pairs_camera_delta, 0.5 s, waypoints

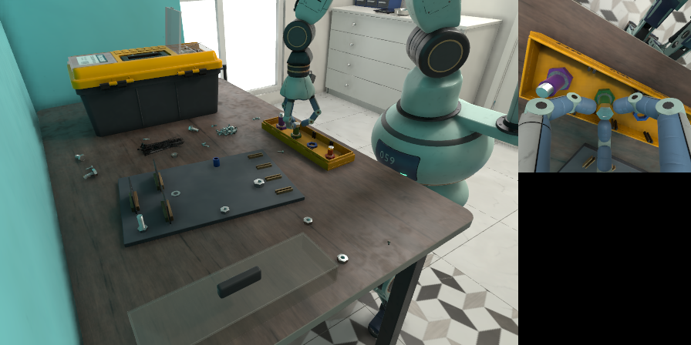R 108 -136 988, 2 85 53, 48 45 -75, 25, tips 0 -21 132, 18 11 133, -18 10 133. Base. Camera 453, -1 -85 -53

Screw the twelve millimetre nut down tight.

position x=+0 y=+0 z=+0 rotation rx=-1.1 ry=-29.1 rz=-18.2 grip=-1 thumb thumb_x=+0 thumb_y=+0 thumb_z=+0 index index_x=+0 index_y=+0 index_z=+0 middle middle_x=+1 middle_y=+0 middle_z=+0 | base forward=+0 left=+0 turn_left=+0.0
